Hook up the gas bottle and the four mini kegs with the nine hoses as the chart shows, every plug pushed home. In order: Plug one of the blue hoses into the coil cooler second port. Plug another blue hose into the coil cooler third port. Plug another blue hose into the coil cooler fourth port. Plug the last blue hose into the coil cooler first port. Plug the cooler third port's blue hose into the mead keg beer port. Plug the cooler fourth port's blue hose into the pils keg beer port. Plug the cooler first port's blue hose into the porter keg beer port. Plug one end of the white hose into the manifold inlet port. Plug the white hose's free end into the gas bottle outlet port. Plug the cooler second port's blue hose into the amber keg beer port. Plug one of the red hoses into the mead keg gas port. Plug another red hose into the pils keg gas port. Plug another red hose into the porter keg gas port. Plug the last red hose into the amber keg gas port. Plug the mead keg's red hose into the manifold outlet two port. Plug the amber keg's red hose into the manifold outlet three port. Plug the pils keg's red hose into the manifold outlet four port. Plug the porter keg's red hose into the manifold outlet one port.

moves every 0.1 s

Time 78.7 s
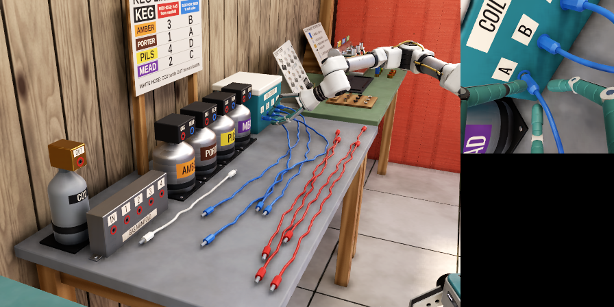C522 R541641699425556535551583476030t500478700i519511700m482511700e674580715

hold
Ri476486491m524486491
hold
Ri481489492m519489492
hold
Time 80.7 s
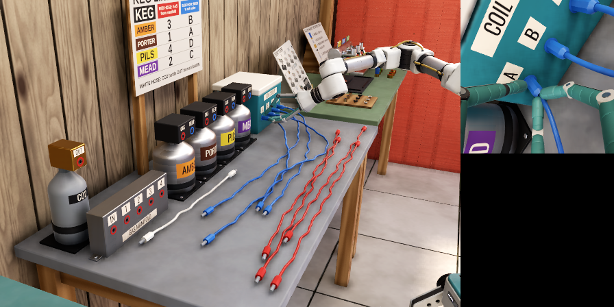C522 R538640701423552536547585478013t500478700i507507694m493505695e672580714

R493500504
R500502500
R505504498
R507503497
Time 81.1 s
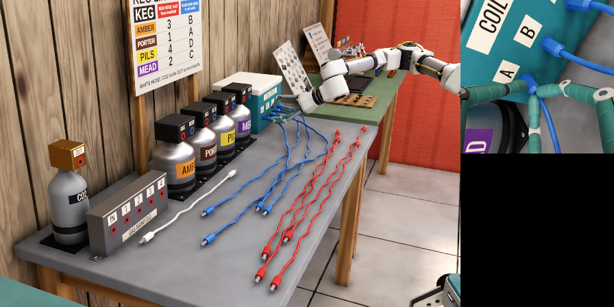C522 R539642700422551536547586478010t500478700i506500694m493498695e673581715

R505501497
R503499498
hold
hold
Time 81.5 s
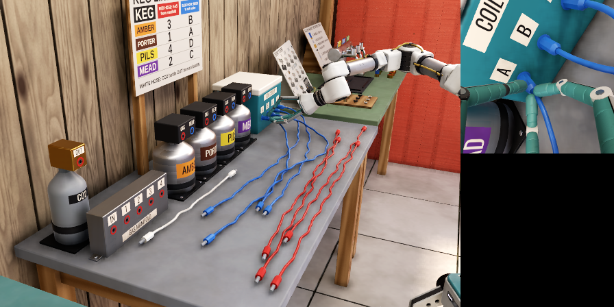C522 R540642700422551536546586479011t500478700i506498694m493496695e674582715

R500498498500500501500
hold
hold
hold
R501498499i515516506m486518505
